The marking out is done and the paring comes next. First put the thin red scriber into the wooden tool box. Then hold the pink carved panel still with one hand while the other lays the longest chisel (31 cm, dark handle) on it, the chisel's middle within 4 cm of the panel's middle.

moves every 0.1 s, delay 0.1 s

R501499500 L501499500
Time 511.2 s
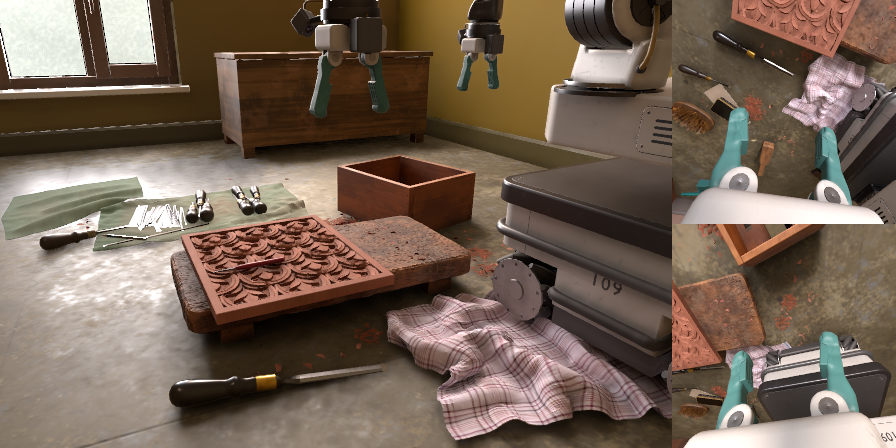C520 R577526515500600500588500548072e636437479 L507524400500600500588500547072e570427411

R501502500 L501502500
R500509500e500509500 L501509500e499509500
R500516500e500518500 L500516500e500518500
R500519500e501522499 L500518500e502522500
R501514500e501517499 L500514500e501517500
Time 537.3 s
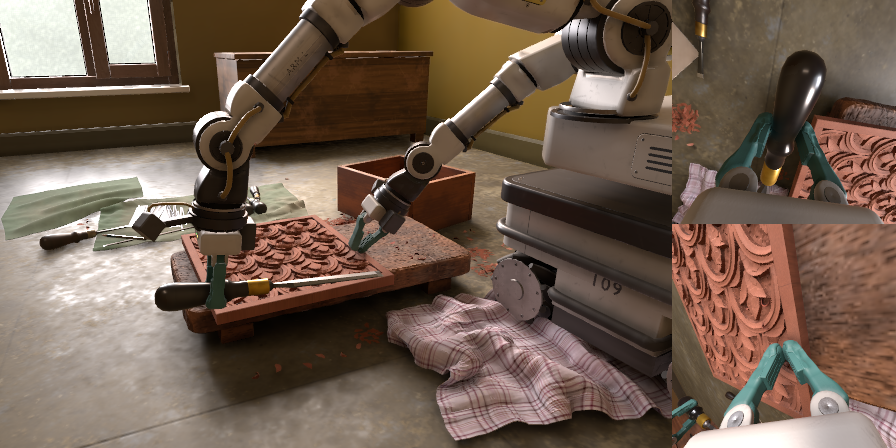C520 R510593456442582499574553542000e603504455 L462579387487599495461500592023e528480407

L492498519500480500500
L492499520500479500500
L492498520499480500500
L493498520500481500500
L495499524500480500500
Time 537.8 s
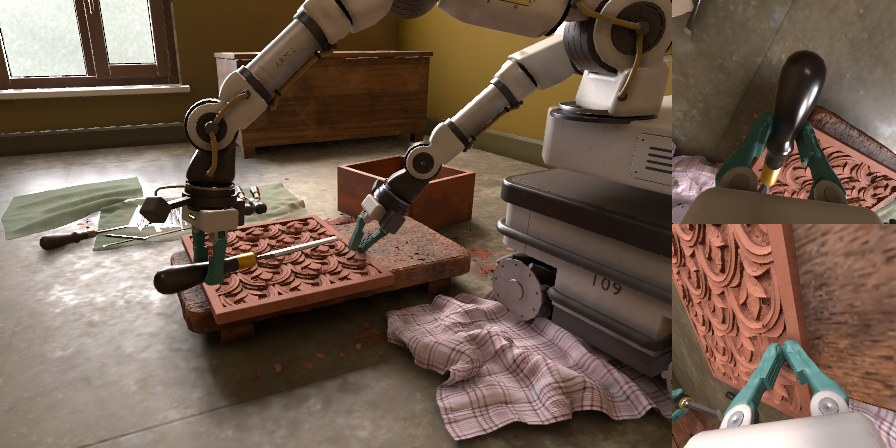C520 R510593456442582499574553542000e603504455 L458578397490599491432500573023e526482417

L497500529500480501500
L503501539500481501500
L509501546500483500500
L515502552500487500500
L519504553500490500500
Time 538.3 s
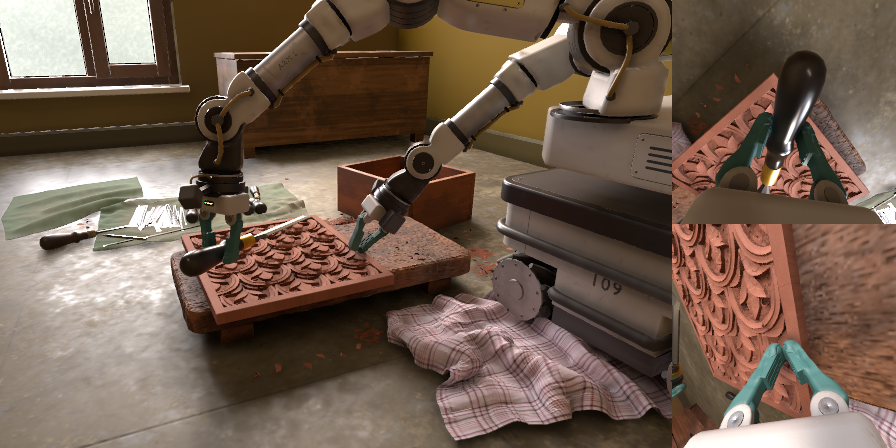C520 R510593456442582499574553542000e603504455 L459579416494599488411500546023e527484429

L519509548500493500500
L517515540500495499500
L511519526501497499500
L505518511
L501512503
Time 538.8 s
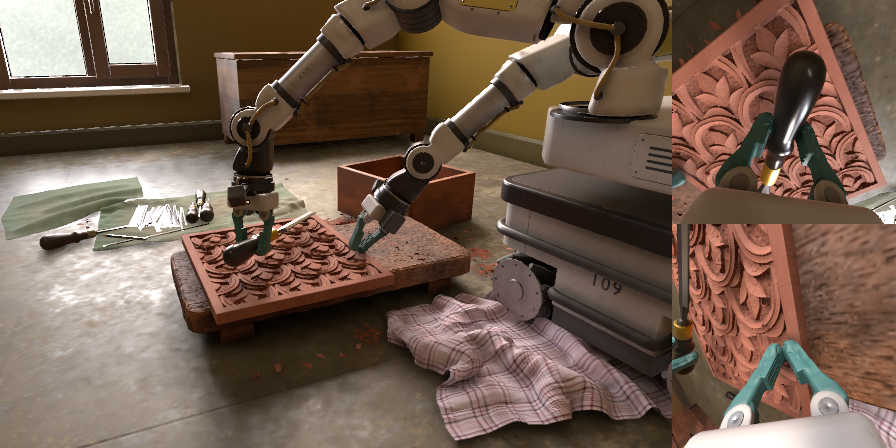C520 R510593456442582499574553542000e603504455 L467586436496599487407501537023e531486442

R501502500 L500504500500500501500
hold
hold
hold
L501499500
L501502501
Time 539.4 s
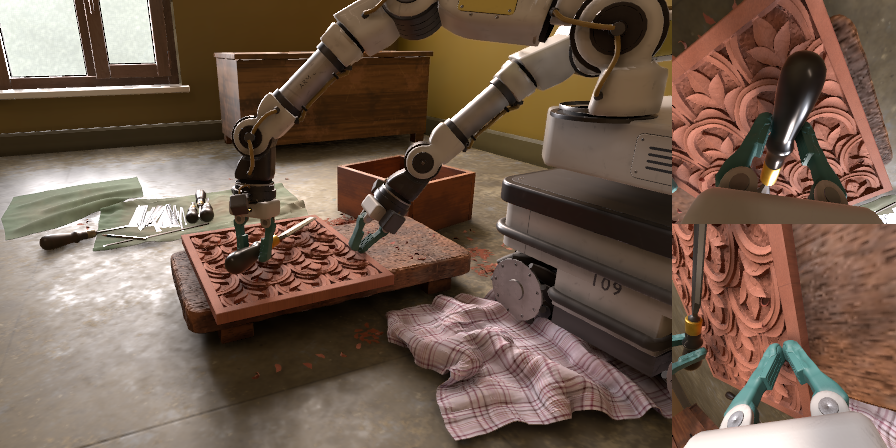C520 R510593456443582499574552542000e603504455 L467588436495599487407500537023e531488442

L500504501
L500504501
L500504500
L500504501
L500504501
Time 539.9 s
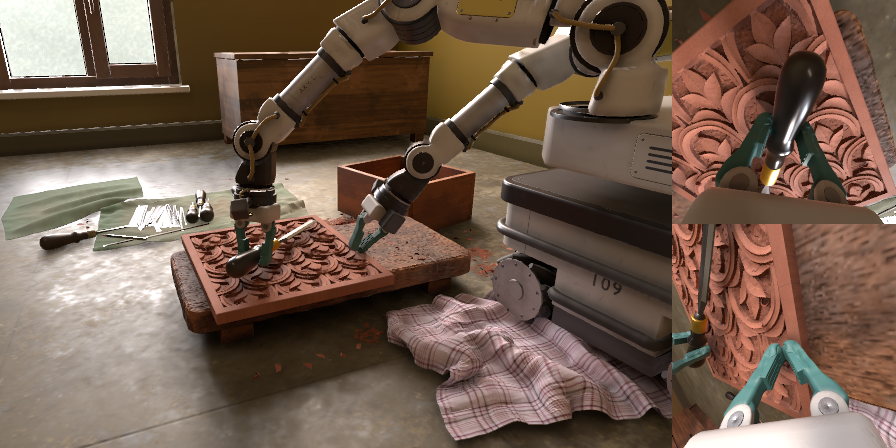C520 R510593456443582499574552542000e603504455 L467591437495599487407500537023e531490442

L500504500
L500504500
L500504500
L501504500
L500498500
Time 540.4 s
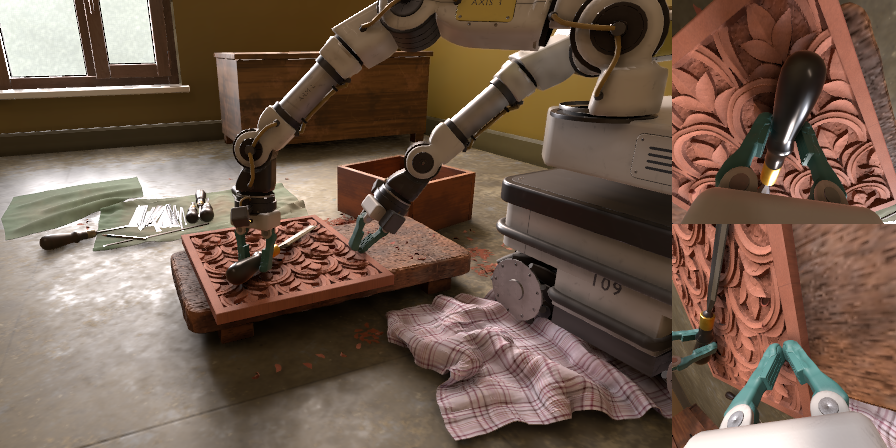C520 R510593456443582499574552542000e603504455 L467593437495599487407500537023e530492442

hold
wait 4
R501503500 L501499500500500500523
hold
hold
L500498500
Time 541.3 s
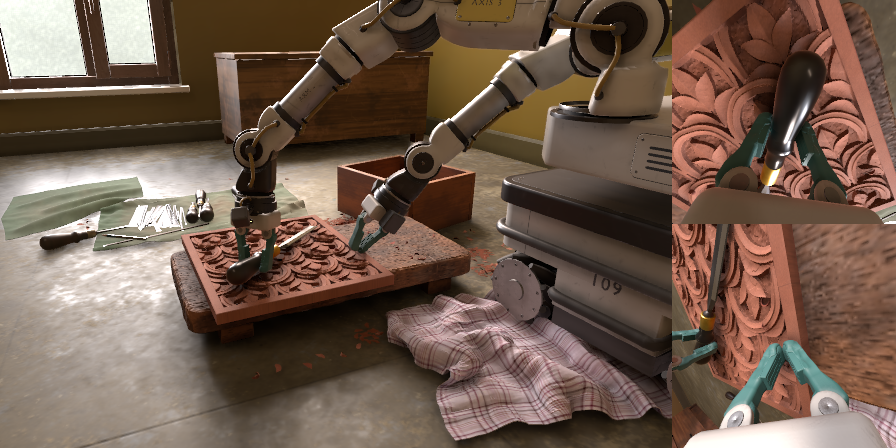C520 R510593456443582499574552542000e603504455 L467593437495599487407500537023e530492442

R501502500
hold
hold
hold
hold
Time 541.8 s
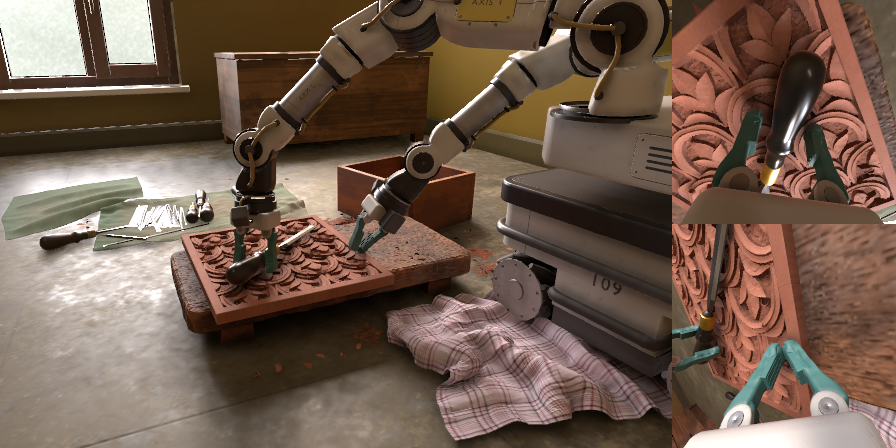C520 R510593456443582499574552542000e603504455 L467593437495599487407500537046e530492442

hold
L501498499
hold
L500498500
hold
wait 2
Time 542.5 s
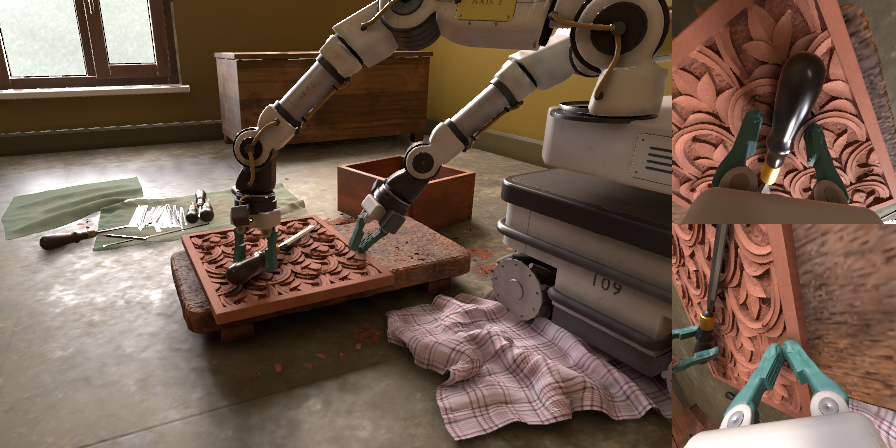C520 R510593456443582499574552542000e603504455 L467593437495599487407500537046e530492442

hold
L502488500
R502501500 L504474499500500500526
R503493500 L508460499
R505482500500500500540 L515452497
R510466500500500501540 L525451496
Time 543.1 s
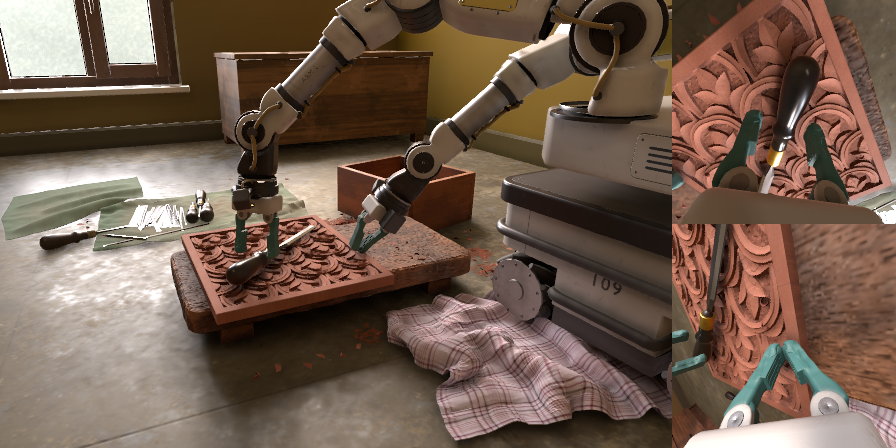C520 R511593456443582499574552542000e603503455 L468584437495599487407500537046e532483443

R518458500500500500540 L531456495
R526459500500500500540 L528467495
R530465500501500500540 L520478496
R526475501500500499540 L510489498
R518483500500500499500 L504495499
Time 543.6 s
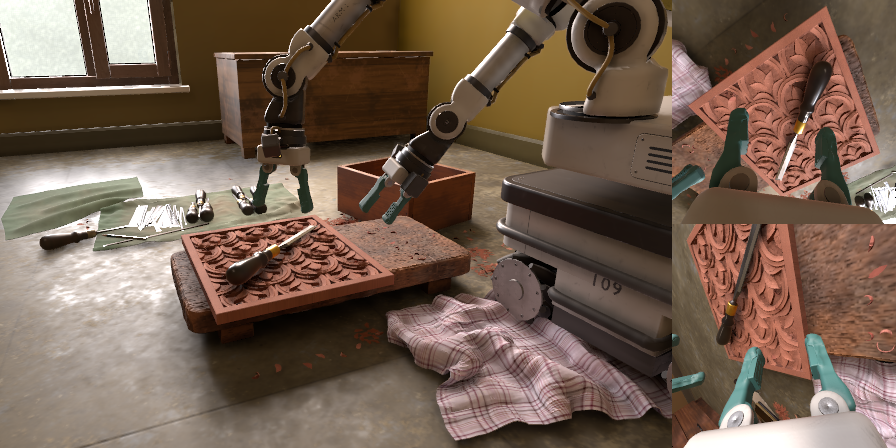C520 R521575456442581499574553542047e606477456 L481565434494599488407499537072e543462444

R509492500
R504496500
hold
hold
hold
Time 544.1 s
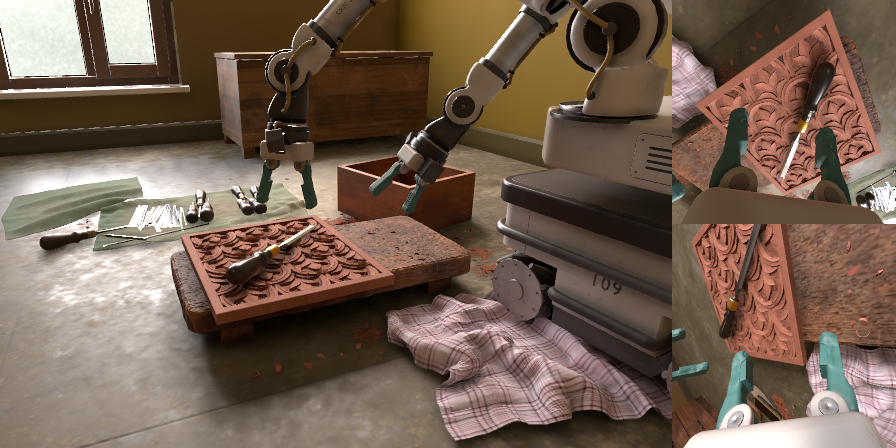C520 R526570456443582499574552542071e609471457 L481564434495599487407500537072e544461444

hold
hold
hold
hold
hold
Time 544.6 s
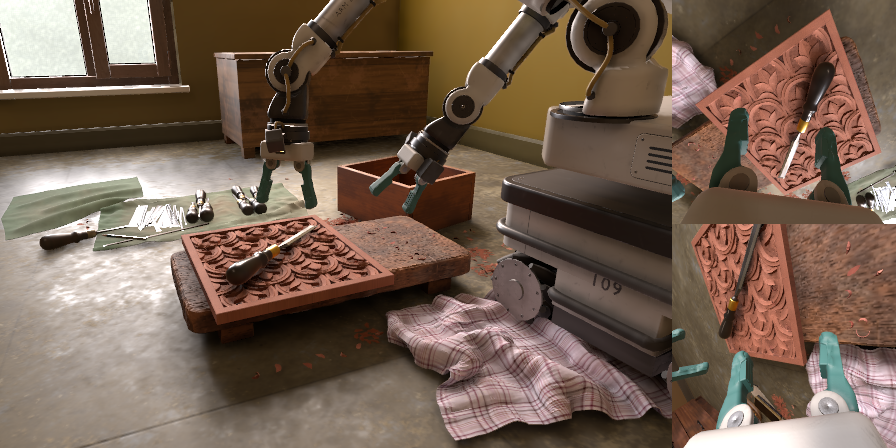C520 R526570456443582499574552542071e609471457 L481564434495599487407500537072e544461444

hold
hold
hold
hold
hold
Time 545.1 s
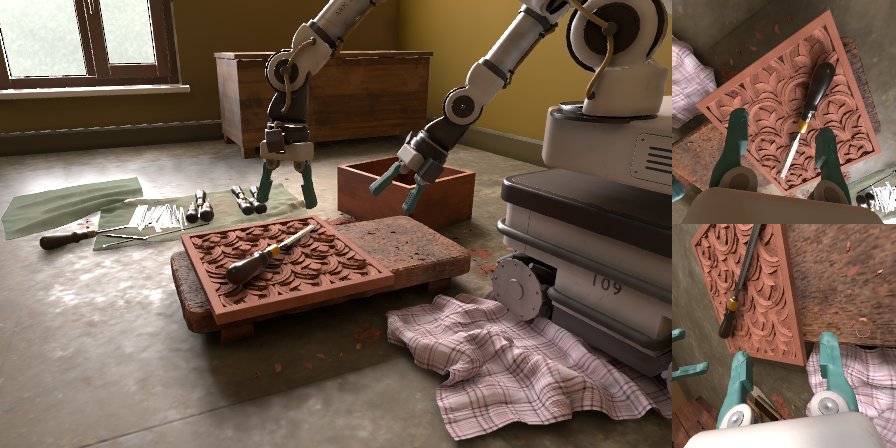C520 R526570456443582499574552542071e609471457 L481564434495599487407500537072e544461444

done
